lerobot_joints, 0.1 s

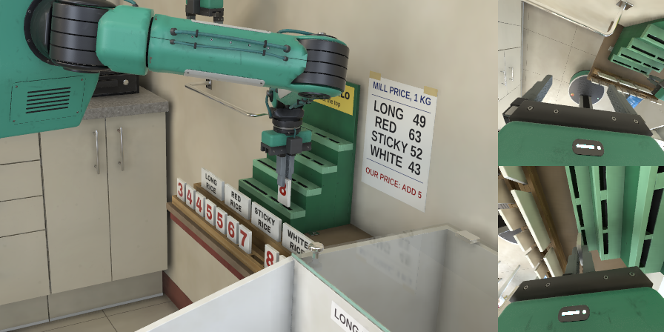R joints 82 37 -105 94 -98 71 -21, 595 -188 129, -1 0 -100, 99 -17 -1, 7. L joints 93 38 -80 91 -87 102 -127, 636 202 400, 0 0 -100, 0 -100 0, 110. Torso joints 752. Base. Camera -446 -1345 675, 60 74 -31, 78 -62 2
{"right_j1.pos": 82.2, "right_j2.pos": 37.3, "right_j3.pos": -104.8, "right_j4.pos": 94.3, "right_j5.pos": -97.9, "right_j6.pos": 71.3, "right_j7.pos": -21.2, "right_grip.pos": 6, "left_j1.pos": 93.3, "left_j2.pos": 37.8, "left_j3.pos": -80.2, "left_j4.pos": 90.6, "left_j5.pos": -87.4, "left_j6.pos": 101.7, "left_j7.pos": -126.7, "left_grip.pos": 100, "t1.pos": 752.3, "forward.pos": 0.0, "left.pos": 0.0, "turn_left.pos": 0.0}

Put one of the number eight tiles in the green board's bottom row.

{"right_j1.pos": 82.0, "right_j2.pos": 37.0, "right_j3.pos": -104.7, "right_j4.pos": 93.3, "right_j5.pos": -97.8, "right_j6.pos": 71.2, "right_j7.pos": -21.8, "right_grip.pos": 6, "left_j1.pos": 93.3, "left_j2.pos": 37.8, "left_j3.pos": -80.2, "left_j4.pos": 90.6, "left_j5.pos": -87.4, "left_j6.pos": 101.7, "left_j7.pos": -126.7, "left_grip.pos": 100, "t1.pos": 752.3, "forward.pos": 0.1, "left.pos": 0.1, "turn_left.pos": 0.0}
